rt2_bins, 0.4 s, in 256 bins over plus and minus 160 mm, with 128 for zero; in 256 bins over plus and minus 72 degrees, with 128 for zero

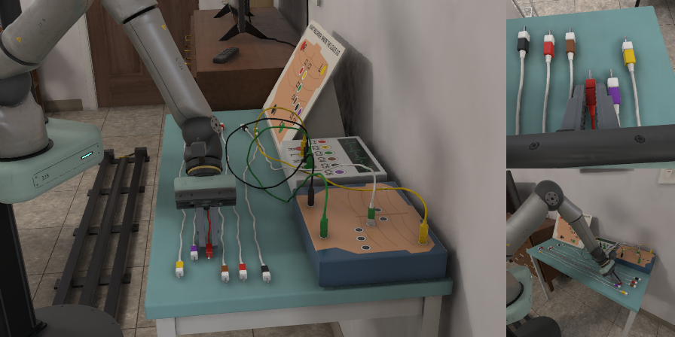R 618 -113 21, 39 -62 -68, -84 -54 0, 11. Base. Camera 1130 -918 567, -42 82 -39, 89 45 -3

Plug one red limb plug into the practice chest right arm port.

0 145 147 183 145 124 114 255 128 128 128
